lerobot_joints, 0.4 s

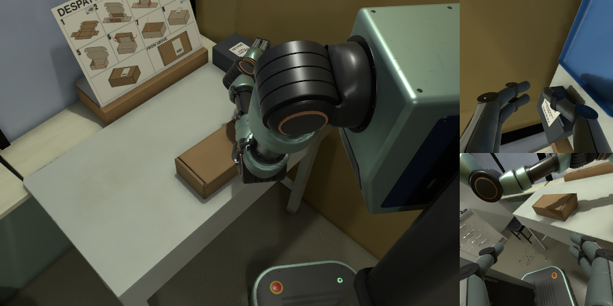R joints -19 1 118 67 -99 33, 289 -31 178, -10 90 -42, 91 -9 -41, 105, tips 0 -61 145, 12 61 146, -12 61 147. L joints 14 0 71 58 -31 -65, 686 134 132, 83 -44 -34, -30 16 -94, 20, tips 0 19 145, 12 -18 146, -12 -18 146. Torso joints 761. Base. Camera -288 378 926, 59 -9 -80, -12 -99 3
{"right_j1.pos": -19.0, "right_j2.pos": 1.2, "right_j3.pos": 117.9, "right_j4.pos": 67.2, "right_j5.pos": -98.9, "right_j6.pos": 32.6, "right_grip.pos": 83, "right_thumb_x.pos": 0.0, "right_thumb_y.pos": -61.4, "right_thumb_z.pos": 145.2, "right_index_x.pos": 11.5, "right_index_y.pos": 60.9, "right_index_z.pos": 146.4, "right_middle_x.pos": -11.5, "right_middle_y.pos": 60.7, "right_middle_z.pos": 146.6, "left_j1.pos": 14.2, "left_j2.pos": 0.0, "left_j3.pos": 71.4, "left_j4.pos": 58.4, "left_j5.pos": -31.3, "left_j6.pos": -64.6, "left_grip.pos": 16, "left_thumb_x.pos": 0.0, "left_thumb_y.pos": 19.1, "left_thumb_z.pos": 145.3, "left_index_x.pos": 11.5, "left_index_y.pos": -17.6, "left_index_z.pos": 146.3, "left_middle_x.pos": -11.5, "left_middle_y.pos": -17.5, "left_middle_z.pos": 146.2, "t1.pos": 760.7, "forward.pos": 0.0, "left.pos": 0.0, "turn_left.pos": 0.0}

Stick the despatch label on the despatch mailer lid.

{"right_j1.pos": -18.9, "right_j2.pos": 1.1, "right_j3.pos": 117.9, "right_j4.pos": 67.1, "right_j5.pos": -99.0, "right_j6.pos": 32.7, "right_grip.pos": 84, "right_thumb_x.pos": 0.0, "right_thumb_y.pos": -61.5, "right_thumb_z.pos": 145.2, "right_index_x.pos": 11.5, "right_index_y.pos": 60.9, "right_index_z.pos": 146.7, "right_middle_x.pos": -11.5, "right_middle_y.pos": 61.3, "right_middle_z.pos": 146.5, "left_j1.pos": 16.6, "left_j2.pos": 0.2, "left_j3.pos": 63.6, "left_j4.pos": 66.9, "left_j5.pos": -28.9, "left_j6.pos": -74.2, "left_grip.pos": 16, "left_thumb_x.pos": 0.0, "left_thumb_y.pos": 19.4, "left_thumb_z.pos": 145.4, "left_index_x.pos": 11.5, "left_index_y.pos": -17.9, "left_index_z.pos": 146.4, "left_middle_x.pos": -11.5, "left_middle_y.pos": -17.9, "left_middle_z.pos": 146.3, "t1.pos": 760.7, "forward.pos": 0.0, "left.pos": 0.0, "turn_left.pos": 0.0}
